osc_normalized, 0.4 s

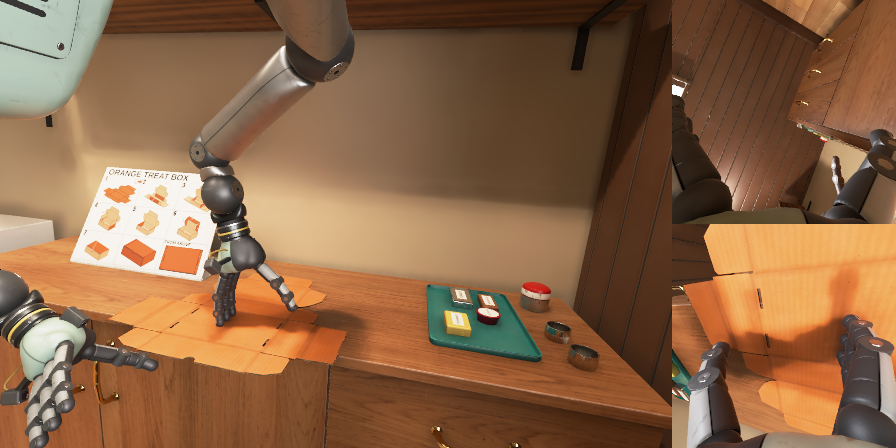R 483 -91 42, -2 -31 -95, 5 95 -31, 126, tips 0 -74 145, 23 73 147, 0 73 147, -23 73 147. L 251 11 7, -2 -87 -49, 94 15 -30, 126, tips 0 102 125, 23 -103 128, 0 -103 128, -23 -103 128. Base. Camera -112 -347 354, 96 17 -21, 19 -98 6

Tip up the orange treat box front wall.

[0.001, 0.005, -0.005, 0.000, 0.000, 0.000, -1.00, 0.000, 0.000, 0.000, 0.000, 0.000, 0.000, 0.000, 0.005, -0.007, 0.000, 0.000, 0.000, 0.087, -0.038, 0.226, -0.005, 0.005, -0.002, -1.00, 0.000, 0.000, 0.000, 0.000, 0.000, 0.000, 0.000, 0.000, 0.000, 0.000, 0.000, 0.000, 0.000, 0.000, 0.000]
